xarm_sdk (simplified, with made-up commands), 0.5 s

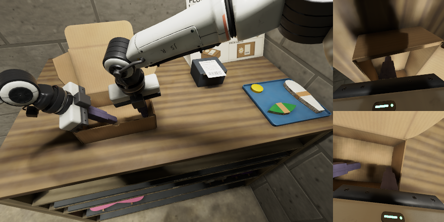R 489 55 850, 25 -6 -97, 20 -97 11, 0. L 471 169 839, 28 -46 -84, 95 28 17, 0. Base. Head -3 50. Camera 144 -4 1264, 64 -3 -76, -5 -100 0
right.set_servo_cartesian([488.9, 55.1, 850.2, 173.3, -13.3, 13.1])
right.set_gripper_position(0)
left.set_servo_cartesian([471.1, 168.8, 839.1, 168.8, 30.8, 100.7])
left.set_gripper_position(0)
base.move(0.0, 0.0, 0.0)
head.move(-3.1, 50.0)

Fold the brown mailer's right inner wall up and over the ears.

right.set_servo_cartesian([493.3, 40.4, 830.4, 173.1, -12.9, 13.0])
right.set_gripper_position(2)
left.set_servo_cartesian([469.8, 168.9, 822.2, 169.9, 30.0, 101.1])
left.set_gripper_position(1)
base.move(0.1, 0.0, 0.0)
head.move(-2.9, 50.0)
